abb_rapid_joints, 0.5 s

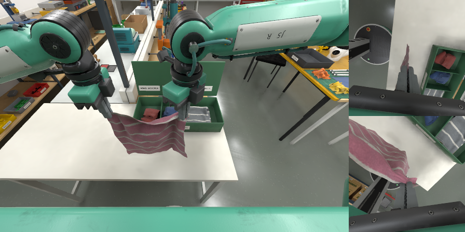R joints 116 24 -93 120 -65 85 47, 398 -26 339, 0 0 -100, 74 -67 0, 2. L joints 100 52 -74 130 109 -103 -9, 405 201 337, 1 0 -100, 100 -1 1, 2. Torso joints 696. Base. Head 0 49. Camera 134 1 634, 66 0 -75, 0 -100 0
T_ROB_R: MoveAbsJ [116.4,24.3,-92.6,120.4,-65.1,85.3,46.7], vmax, fine, tool0;
T_ROB_R: g_MoveTo 2.3;
T_ROB_L: MoveAbsJ [99.5,51.6,-74.4,130.4,109.0,-103.5,-8.9], vmax, fine, tool0;
T_ROB_L: g_MoveTo 1.9;
Set_torso [696.0];
Set_base [0.0,0.0,0.0];
Set_head [-0.1,48.6];

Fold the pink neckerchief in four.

T_ROB_R: MoveAbsJ [118.7,24.5,-94.7,121.2,-63.8,83.4,64.8], vmax, fine, tool0;
T_ROB_R: g_MoveTo 5.5;
T_ROB_L: g_MoveTo 0.0;
